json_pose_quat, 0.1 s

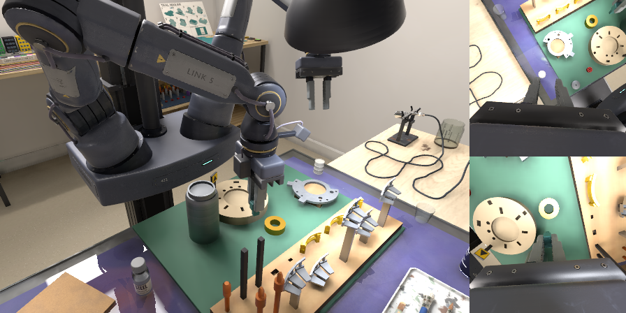R 452 -12 93, 0 -1 -100, 96 -27 1, 13. L 359 302 197, 35 -24 -90, -57 -82 0, 28. Base. Camera 795 -361 488, -66 56 -51, 65 76 0
{"right": {"position": [0.452, -0.012, 0.093], "rotation": [0.005, 0.797, 0.604, -0.001], "gripper": 0.013}, "left": {"position": [0.359, 0.302, 0.197], "rotation": [0.065, 0.931, -0.293, 0.209], "gripper": 0.028}, "base": [0.000, 0.000, 0.000]}

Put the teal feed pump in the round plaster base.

{"right": {"position": [0.395, 0.016, 0.092], "rotation": [0.000, 0.842, 0.539, -0.003], "gripper": 0.012}, "left": {"position": [0.359, 0.301, 0.197]}}
